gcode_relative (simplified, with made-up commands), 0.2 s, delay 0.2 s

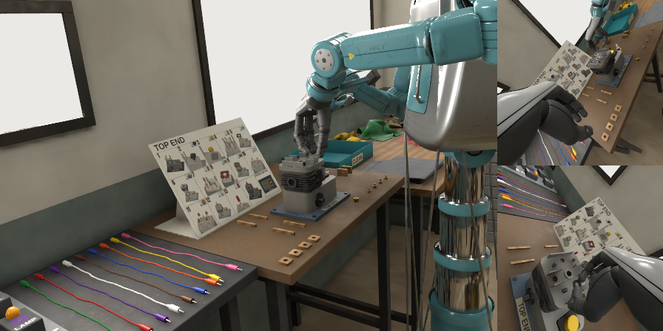R 401 -97 187, 1 1 -100, 100 2 1, 4, tips 18 32 107, 19 59 108, 7 44 65. L 390 269 275, 0 0 -100, -57 82 0, 18, tips 15 -30 124, 21 -63 126, 4 -63 126. Base. Camera 389 1170 498, 16 -95 -26, -99 -13 -10

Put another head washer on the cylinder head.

T1 G91 G1 X0.4 Y0.3 Z-2.7 A0.0 B0.0 C0.0 S0.4
T2 G91 G1 X0.0 Y0.0 Z0.0 A0.0 B0.0 C0.0 S18.6
